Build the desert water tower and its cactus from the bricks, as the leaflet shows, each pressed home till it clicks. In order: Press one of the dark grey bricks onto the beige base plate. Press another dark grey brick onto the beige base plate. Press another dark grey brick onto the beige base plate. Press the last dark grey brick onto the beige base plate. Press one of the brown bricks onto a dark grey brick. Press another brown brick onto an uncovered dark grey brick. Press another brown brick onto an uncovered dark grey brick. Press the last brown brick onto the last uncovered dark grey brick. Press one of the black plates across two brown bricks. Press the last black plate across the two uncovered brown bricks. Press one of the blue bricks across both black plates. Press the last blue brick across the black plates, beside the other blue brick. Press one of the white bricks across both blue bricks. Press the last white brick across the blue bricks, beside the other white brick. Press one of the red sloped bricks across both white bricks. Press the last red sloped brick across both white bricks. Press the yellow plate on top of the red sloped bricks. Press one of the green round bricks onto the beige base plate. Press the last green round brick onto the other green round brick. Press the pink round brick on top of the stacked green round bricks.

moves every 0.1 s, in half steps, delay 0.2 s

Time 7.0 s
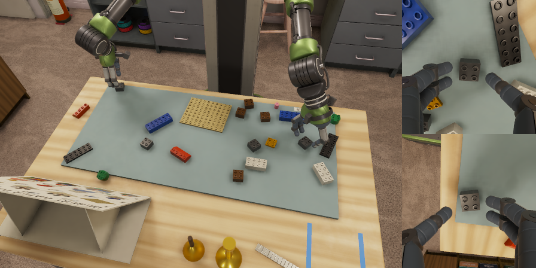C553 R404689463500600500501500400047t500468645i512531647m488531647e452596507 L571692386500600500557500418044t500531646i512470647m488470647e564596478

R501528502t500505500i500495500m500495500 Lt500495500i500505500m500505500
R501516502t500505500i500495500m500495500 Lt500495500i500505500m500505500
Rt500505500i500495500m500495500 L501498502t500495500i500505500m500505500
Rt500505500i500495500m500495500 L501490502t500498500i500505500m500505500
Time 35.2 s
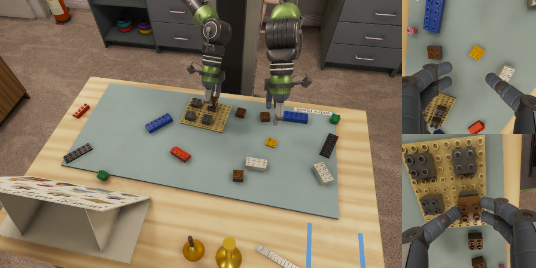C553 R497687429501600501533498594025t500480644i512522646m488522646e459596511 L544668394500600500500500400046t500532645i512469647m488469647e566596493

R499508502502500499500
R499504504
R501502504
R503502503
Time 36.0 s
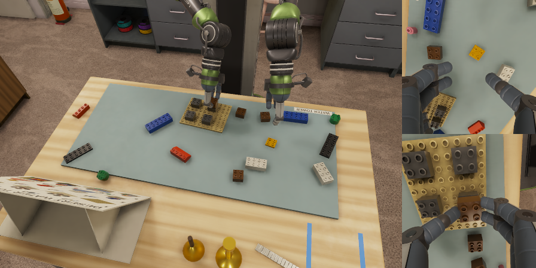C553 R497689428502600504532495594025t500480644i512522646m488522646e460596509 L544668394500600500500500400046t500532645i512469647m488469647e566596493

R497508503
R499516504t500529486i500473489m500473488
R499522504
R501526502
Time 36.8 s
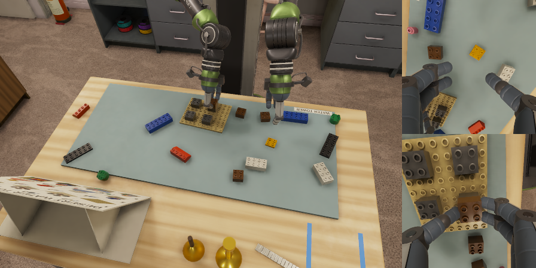C553 R497690428502600504532496595025t500481643i512523645m488522645e460596508 L543668394500600500500500400046t500532645i512469647m488469647e566596493

hold
hold
R499512504t500516494i500486496m500486496 L500508508
R499502504t500499500i500499500m500499500 L499518519
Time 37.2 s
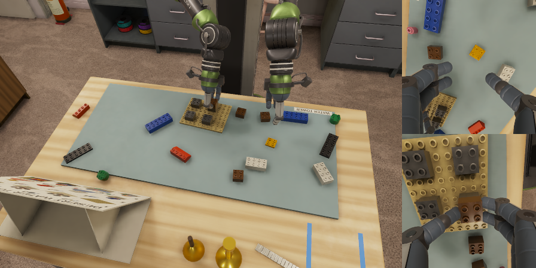C553 R497690428502600504532495595025t500481643i512523645m488523646e460596508 L543668394500600500500500400046t500532645i512469647m488469647e566596493

R499500504t500498500i500501500m500501500 L498534542
Rt500498500i500502500m500502500 L497546566
R501498504t500498500i500503500m500503500 L497556582
R501492504t500499500i500502500m500502500 L497558589
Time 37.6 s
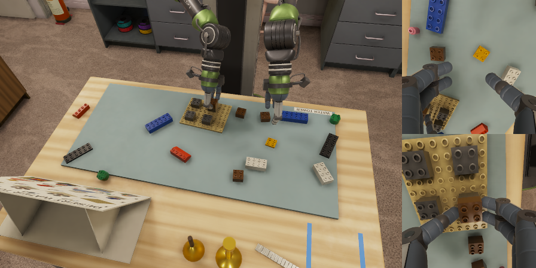C553 R497690428502600505532495594029t500479643i512525646m488525646e460596508 L543672398500600500500500400046t500532645i512469647m488469647e567596495

R501480504i500501500m500501500 L496556578
R497468503i500499500 L496550562
R482456503i500499500 L498540542
R462452507t500494501i500503500m500503500 L499528525
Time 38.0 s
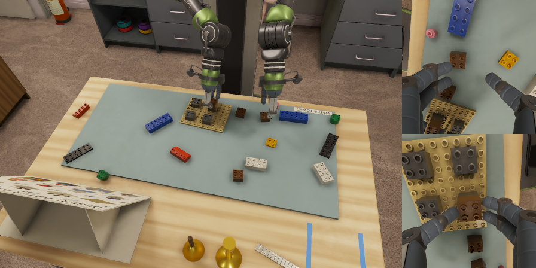C553 R497688428502600504533495594033t500477643i512527646m488527646e460596509 L543682411501600500500500400046t500532645i512469647m488469647e571594503

R429454515498502501500t500492501i500504500m500504500 L500516515
R402462521496502501500t500492502i500505501
R381474527497504503500m500503501
R373482528495504504500t500497501
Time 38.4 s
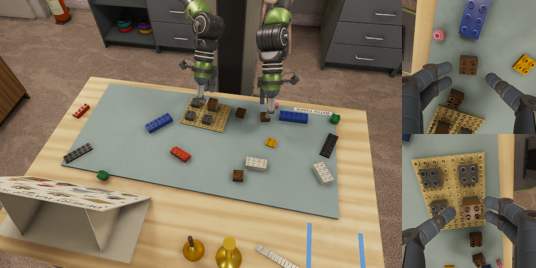C553 R487680430502600504533496594042t500471644i512530646m488530646e455596518 L543686415500600500500500400046t500532645i512469647m488469647e572594505

R371492528
R375498527495502504500
R389504525497502503500
R408508521497502503500
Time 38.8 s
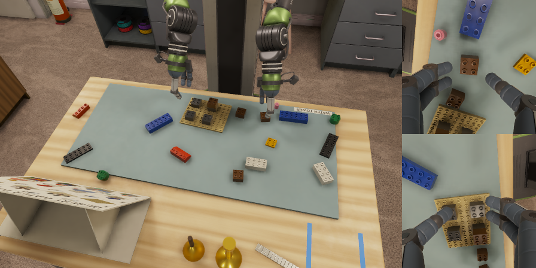C553 R468678434501600502535498594046t500468645i512531647m488532647e453595527 L543686416500600500500500400046t500532645i512469647m488469647e572594505

R433508514497502503500
R455508511
R476506505
hold
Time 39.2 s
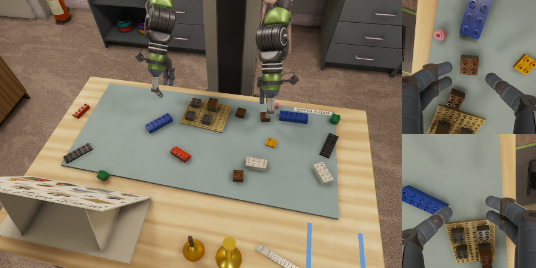C553 R454679437500600500536500593046t500468645i512531647m488532647e456594534 L543686416500600500500500400046t500532645i512469647m488469647e572594505

R496500501
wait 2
R501500502
L501506502500498500500
L501516502
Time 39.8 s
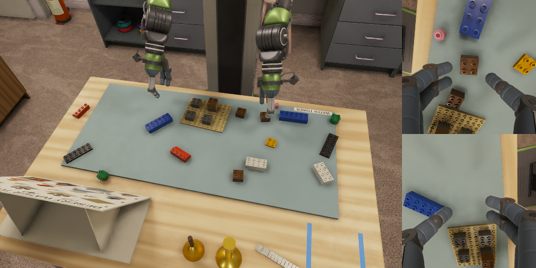C553 R451680438500600500536501593046t500468645i512531647m488532647e457593535 L543686416500600500500500400046t500532645i512469647m488469647e572594505

L499530502
L498542501499498502500
L501544502t500495500i500505500m500505500
L500536500
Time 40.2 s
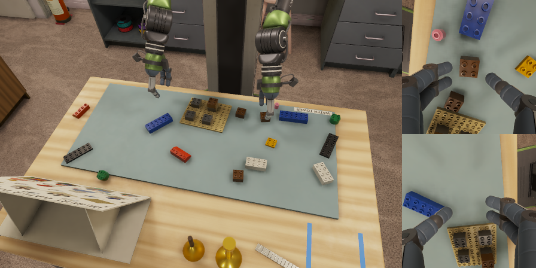C553 R452680438499600500536501593046t500468645i512531647m488532647e457593535 L543690416500600500501500400046t500532645i512469647m488469647e572594504

L500524500500500500500t500495500i500505500m500505500
L501512502t500495500i500505500m500505500
Lt500495500i500505500m500505500
Lt500495500i500505500m500505500
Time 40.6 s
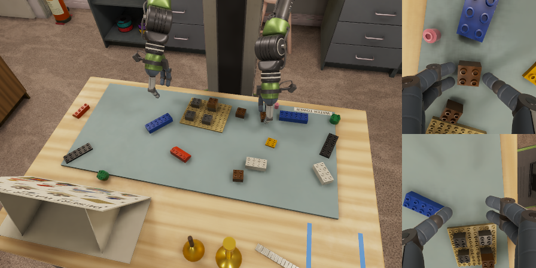C553 R452680438499600500536501593046t500468645i512531647m488532647e457593535 L543695415499600500501500400037t500527645i512474647m488474647e571595502

L501492502t500495500i500505500m500505500
L501478502t500499500i500501500m500501500
L498460501t500487496i500510497m500510497
L494444502t500475488i500520492m500519492
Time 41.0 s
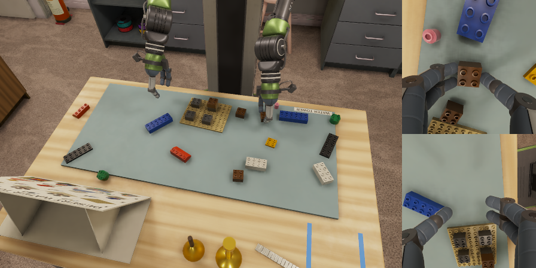C553 R452680438500600500536501593046t500468645i512531647m488532647e457593535 L543695416500600500501500400029t500523646i512477647m488477647e571595501

L475440501500504500500t500467482i500527488m500527488
L443444498500512500500m500526489
L411456497500518500500t500470484i500528488m500527488
L386468495500522500500t500470485
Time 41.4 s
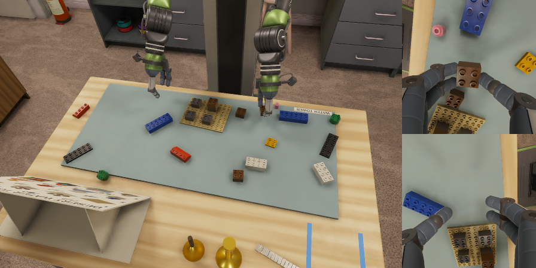C553 R452680438499600500536501593046t500468645i512531647m488532647e457593535 L540687416500600500500500400025t500520644i512478647m488478646e572594504

L371478495500524500500
L365486495500526500500
L365494495500526500500
L365502495501526502500
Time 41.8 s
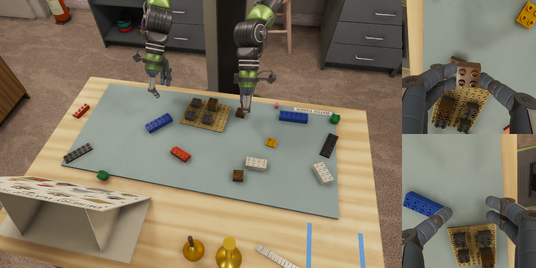C553 R452680438499600500536501593046t500468645i512531647m488532647e457594535 L522681415500600500487500401025t500520644i512478647m488478646e573595498

L375510496501524502500
L393518497501520502500
L422522498501516502500
L454524501
